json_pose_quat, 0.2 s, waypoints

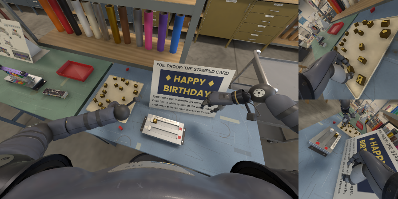R 400 -301 133, 1 5 -100, 34 94 5, 21, tips 15 22 125, 15 72 126, 7 43 74, -10 40 66, -21 39 59. L 419 203 28, 3 4 -100, -69 -72 -5, 9, tips 15 -30 124, 16 -65 125, 6 -44 71, -10 -40 62, -21 -40 56. Base. Camera 119 2 676, 52 2 -85, 3 -100 0
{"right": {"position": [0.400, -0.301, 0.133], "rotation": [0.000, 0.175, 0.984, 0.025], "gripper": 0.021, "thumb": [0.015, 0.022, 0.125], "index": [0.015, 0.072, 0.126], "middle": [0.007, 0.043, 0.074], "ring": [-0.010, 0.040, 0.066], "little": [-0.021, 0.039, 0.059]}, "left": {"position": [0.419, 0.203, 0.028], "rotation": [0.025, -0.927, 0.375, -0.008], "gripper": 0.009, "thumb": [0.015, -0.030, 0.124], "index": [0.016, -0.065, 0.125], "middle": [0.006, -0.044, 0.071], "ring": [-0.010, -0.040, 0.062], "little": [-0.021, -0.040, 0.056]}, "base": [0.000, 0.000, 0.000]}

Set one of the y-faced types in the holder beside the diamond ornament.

{"right": {"index": [0.015, 0.072, 0.125], "middle": [0.007, 0.044, 0.074], "little": [-0.021, 0.040, 0.059]}, "left": {"position": [0.419, 0.203, 0.058], "gripper": 0.000, "thumb": [0.016, -0.049, 0.118], "index": [0.018, -0.048, 0.120], "middle": [0.006, -0.044, 0.068], "ring": [-0.010, -0.040, 0.059], "little": [-0.021, -0.040, 0.054]}}
